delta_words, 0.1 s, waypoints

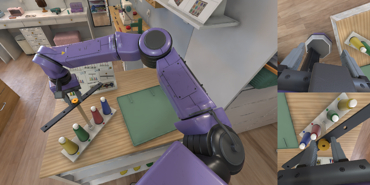R -286 435 346, 0 100 0, -87 0 -49, 36. L -459 411 14, 0 100 0, 23 0 97, 94. Base. Camera 724, 0 74 67, 100 0 0

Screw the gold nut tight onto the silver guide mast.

R right 0 ccw 17 L away 1 B500500500
